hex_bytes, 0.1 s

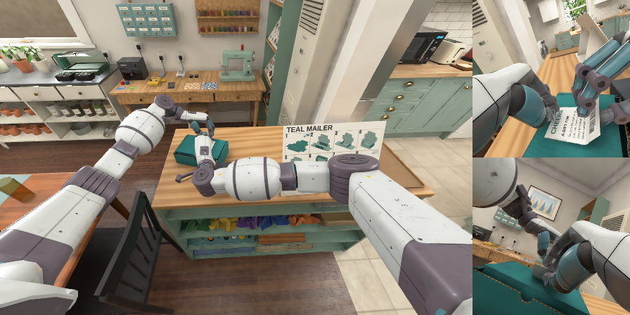R -161 540 603, -19 61 77, 7 -77 63, 17, tips 21 39 152, 33 76 155, 9 75 155. L -139 561 689, 38 91 -18, -88 30 -36, 0, tips 21 -54 151, 32 -62 154, 7 -61 153. Base. Head 6 46. Camera 660, 0 72 70, 100 0 0

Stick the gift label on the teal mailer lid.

800800800800800800DCE7FE80E80D8008008008008008008017FB811800800800FFF800800800800800800800800800800800800800800
